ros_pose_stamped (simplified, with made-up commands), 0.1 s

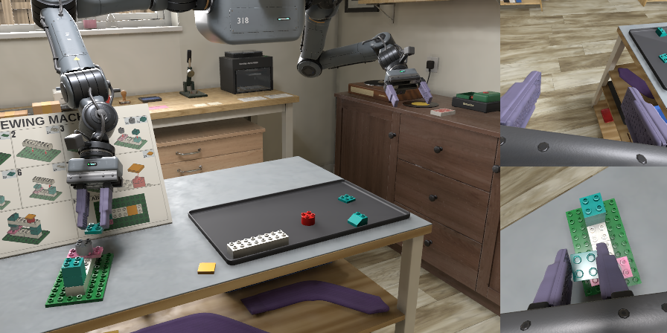R 512 -583 102, 57 -22 -79, -36 -93 0, 31. L 295 395 202, 82 -27 -51, -34 -94 -5, 94. Base. Camera 1356 -631 471, -86 39 -32, 42 91 -3
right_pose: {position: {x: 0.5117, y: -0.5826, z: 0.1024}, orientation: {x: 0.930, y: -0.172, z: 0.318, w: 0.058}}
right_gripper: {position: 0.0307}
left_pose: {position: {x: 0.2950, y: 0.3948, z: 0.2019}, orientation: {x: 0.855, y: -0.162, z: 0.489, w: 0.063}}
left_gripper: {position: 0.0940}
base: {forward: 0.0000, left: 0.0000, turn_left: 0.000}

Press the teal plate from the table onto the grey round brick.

right_pose: {position: {x: 0.4965, y: -0.6006, z: 0.0974}, orientation: {x: 0.937, y: -0.136, z: 0.320, w: 0.045}}
right_gripper: {position: 0.0001}
left_pose: {position: {x: 0.2952, y: 0.3953, z: 0.2022}, orientation: {x: 0.855, y: -0.162, z: 0.489, w: 0.063}}
base: {forward: 0.0000, left: -0.0001, turn_left: 0.000}
